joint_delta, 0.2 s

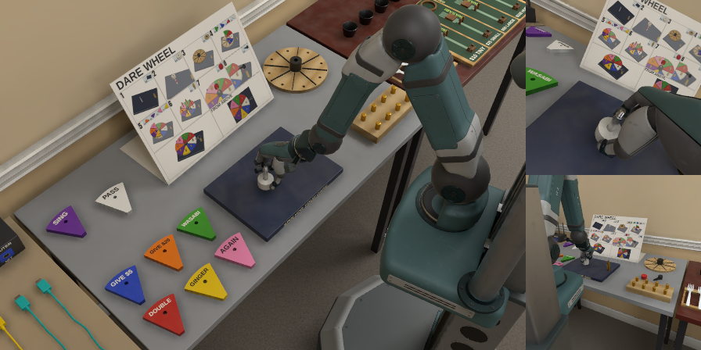R joints -2 22 142 -25 28, 487 42 45, 10 29 -95, 94 -35 0, 20, tips 14 22 124, 15 69 126, 6 45 63. Torso joints 566. Base. Camera 52 850 1224, 30 -54 -78, -88 -47 -1

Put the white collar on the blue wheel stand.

R500518499482500485t501510498i501489498m500500500
